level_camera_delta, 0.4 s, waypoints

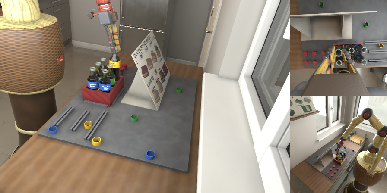R -113 399 1062, 25 97 -6, -23 0 -97, 26. Base. Camera 649, 5 53 85, 100 -9 0

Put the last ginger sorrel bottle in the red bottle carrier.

R499552500500500500474 B500500500
